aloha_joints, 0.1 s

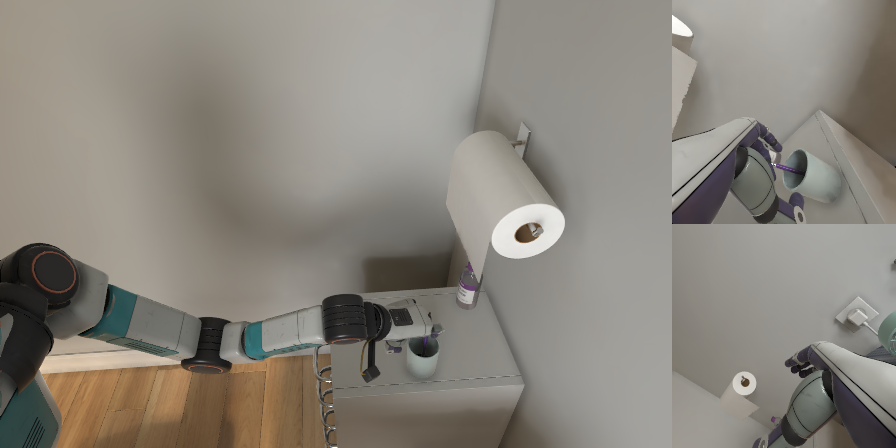R joints 62 62 -48 108 125 -14 45, 617 -135 995, 7 100 6, 100 -7 -4, 93, tips 15 -10 122, 21 103 119, 4 105 123, -13 105 119, -28 102 98. L joints 38 15 -13 101 -10 -80 18, 669 257 728, 20 27 -94, -95 -17 -25, 37, tips 15 -10 115, 15 -86 116, 7 -36 87, -8 -31 78, -18 -32 71. Torso joints 225. Camera 518 -248 1461, 1 77 -63, 100 -5 -5
[0.670, 0.257, -0.224, 1.759, -0.171, -1.404, 0.310, 0.39, 0.015, -0.010, 0.115, 0.015, -0.086, 0.116, 0.007, -0.036, 0.087, -0.008, -0.031, 0.078, -0.018, -0.032, 0.071, 1.086, 1.076, -0.843, 1.878, 2.183, -0.252, 0.790, 1.00, 0.015, -0.010, 0.122, 0.021, 0.103, 0.119, 0.004, 0.105, 0.123, -0.013, 0.105, 0.119, -0.028, 0.102, 0.098, 0.225]

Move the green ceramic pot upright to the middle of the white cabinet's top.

[0.628, 0.212, -0.187, 1.800, -0.238, -1.397, 0.426, 0.53, 0.015, 0.001, 0.122, 0.015, -0.096, 0.121, 0.007, -0.036, 0.086, -0.008, -0.032, 0.077, -0.018, -0.032, 0.070, 1.086, 1.076, -0.843, 1.878, 2.183, -0.252, 0.790, 1.00, 0.015, -0.010, 0.122, 0.021, 0.103, 0.119, 0.004, 0.105, 0.123, -0.013, 0.105, 0.119, -0.028, 0.102, 0.098, 0.225]
